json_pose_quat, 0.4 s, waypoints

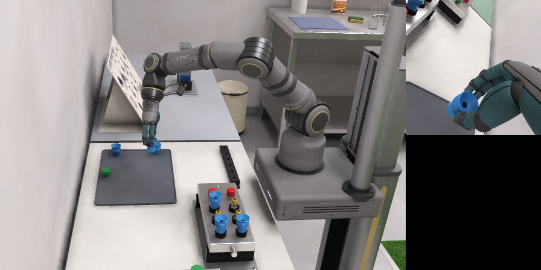R 509 -23 178, 1 0 -100, 29 96 0, 26, tips 13 18 104, 20 57 105, 5 56 105. Base. Camera 546 1198 812, -14 -88 -45, -99 12 5
{"arm": {"position": [0.509, -0.023, 0.178], "rotation": [0.004, 0.147, 0.989, -0.002], "gripper": 0.026, "thumb": [0.013, 0.018, 0.104], "index": [0.020, 0.057, 0.105], "middle": [0.005, 0.056, 0.105]}, "base": [0.000, 0.000, 0.000]}

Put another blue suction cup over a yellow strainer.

{"arm": {"position": [0.439, 0.089, 0.192], "rotation": [0.002, -0.104, 0.995, 0.002], "gripper": 0.011, "thumb": [0.014, 0.032, 0.101], "index": [0.019, 0.050, 0.104], "middle": [0.005, 0.050, 0.103]}}
